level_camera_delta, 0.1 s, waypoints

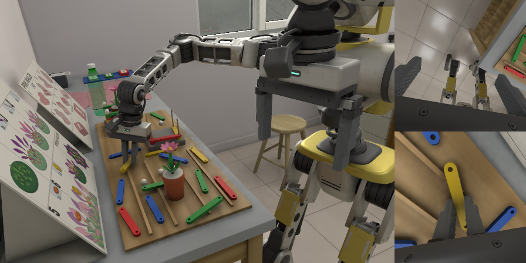R -236 440 747, -17 98 -7, -97 -16 17, 14. L 128 202 358, 0 100 0, -62 0 78, 110. Base. Camera 1355, -3 43 90, 100 7 0

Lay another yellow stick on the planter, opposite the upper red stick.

R500500500500500501496 B500500500
